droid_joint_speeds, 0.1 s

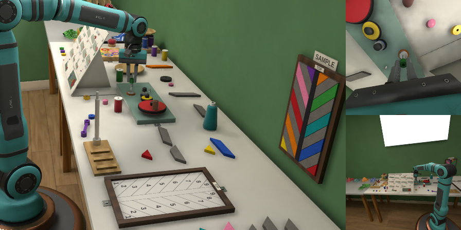R joints -7 -7 112 0 74 -49, 575 66 87, 0 0 -100, -83 56 0, 16. Base. Camera -343 -1340 690, 58 71 -41, 79 -60 8

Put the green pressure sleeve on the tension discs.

[0.00, 0.01, 0.07, 0.00, -0.08, 0.00, 1.00, 0.000, 0.000, 0.00]
